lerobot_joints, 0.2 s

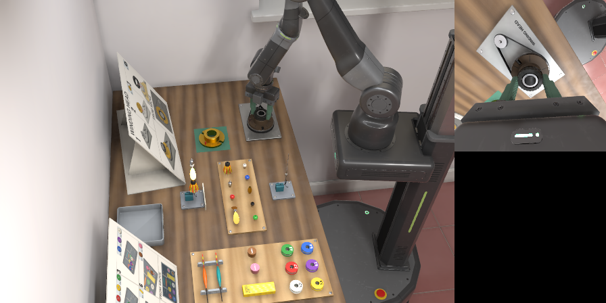R joints 15 47 109 1 24 -79, 416 -158 66, 0 1 -100, -90 45 0, 51. Torso joints 528. Camera 467 1254 1341, 3 -69 -72, -100 -5 0
{"j1.pos": 14.7, "j2.pos": 46.8, "j3.pos": 108.6, "j4.pos": 1.3, "j5.pos": 24.4, "j6.pos": -79.4, "grip.pos": 46, "t1.pos": 528.2}

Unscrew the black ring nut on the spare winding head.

{"j1.pos": 14.7, "j2.pos": 46.7, "j3.pos": 108.7, "j4.pos": 0.3, "j5.pos": 24.4, "j6.pos": -108.5, "grip.pos": 37, "t1.pos": 528.3}
